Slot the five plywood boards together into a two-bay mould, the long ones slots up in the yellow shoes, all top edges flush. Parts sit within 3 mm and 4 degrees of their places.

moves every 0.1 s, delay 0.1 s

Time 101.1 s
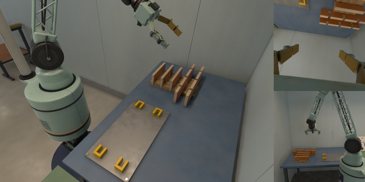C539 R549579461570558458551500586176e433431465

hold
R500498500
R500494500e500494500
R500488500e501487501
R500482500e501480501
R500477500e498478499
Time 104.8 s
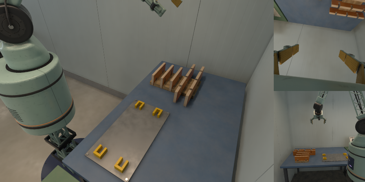C539 R536536439570558458551500586176e422388446

B434501500
B431501500
B430501501
B429501500
B430501500
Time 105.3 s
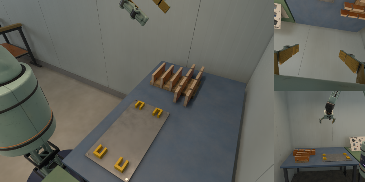C539 R518536410570558458551500586176e404388417

B431501500
B434501501
B436501501
B441501500
B446501500
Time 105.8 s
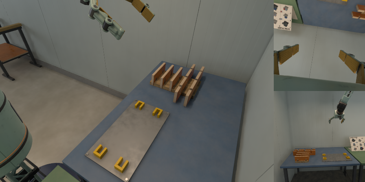C539 R500536380570558458551500586176e386388387

B453500500
B459500500
B466501500
B474501500
B482500500
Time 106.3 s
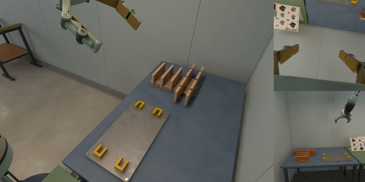C539 R488536362570558459551500586176e374388367

B491500500
hold
hold
hold
hold
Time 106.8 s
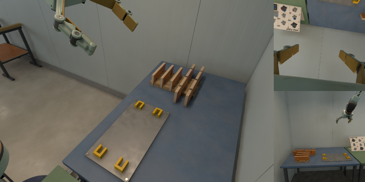C539 R487536359570558458551500586176e371388363

hold
hold
hold
hold
R500502501501500500500
R501506502502501501500
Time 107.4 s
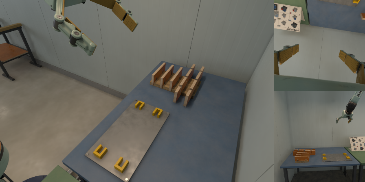C539 R487536359570558458551500586176e371388363

R502511503503502502500
R502515504504502502500
R502519505506502503500
R502522507507503503500
R503526508509504504500
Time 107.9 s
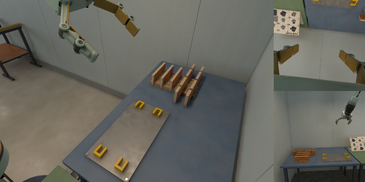C539 R487542361567562460554496584176e375390364

R504530510510504504500
R503532510511505505500
R503535512512506506500
R504538515514506506500
R504539516515507506500
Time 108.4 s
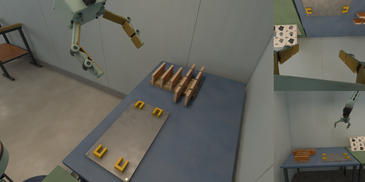C539 R489558366559573465562487577176e386394368

R503541518516508506500
R504541520516508506500
R504542521517508507500
R505542522518509507500
R506542524519510506500
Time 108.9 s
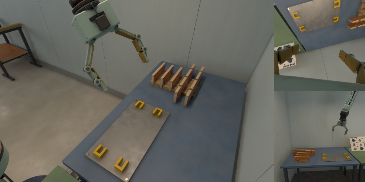C539 R491579375547585477575476561176e401403372

R507542525519511506500
R507539526520511506500
R509537526520512506500
R511536527520512506500
R512534527520512506500
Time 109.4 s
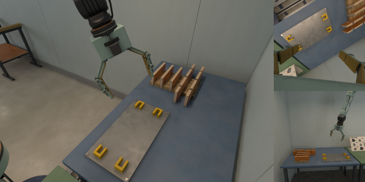C539 R495600388534594496589469534176e419414373

R514531525520513505500
R515528524520513505500
R518525524520512504500
R518523523519512504500
R519521521518512504500
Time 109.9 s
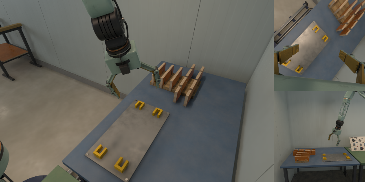C539 R501617401527595518596472502176e436428372

R519519519517512504500
R520517516517512503500
R520515514516511502500
R519514512516510502500
R519513511515510502500
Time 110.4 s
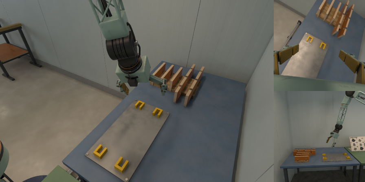C539 R510627411527589537595483474176e449441369

R518511509513509501500
R516509507512508501500
R515508505510507501500
R513507504509507500500
R512504504508506500500
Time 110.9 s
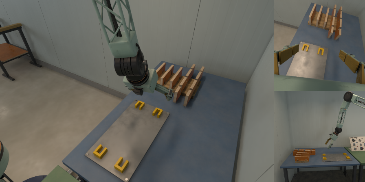C539 R519633415530581550590494456176e458452365

R509504502507505500500
R508503501505503500500
R505502501504502500500
hold
R501501500
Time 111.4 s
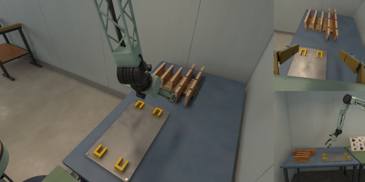C539 R524635417533576556586500449176e462458363

hold
hold
hold
R503500504500501500460
R508500510500501500460
